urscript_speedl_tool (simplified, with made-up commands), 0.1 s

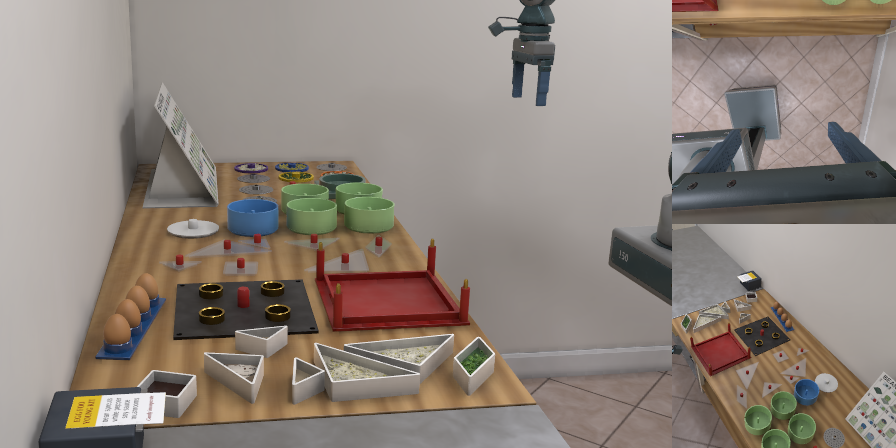R 428 270 1842, 0 100 0, -22 0 98, 110. Base. Camera 609, 1 30 96, 100 -2 0

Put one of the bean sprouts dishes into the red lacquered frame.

speedl(in_tool([0.031, -0.015, -0.005, -0.04, 0.00, -0.04]), a=5)
rq_move(0)
set_base([0.000, 0.000, 0.00])
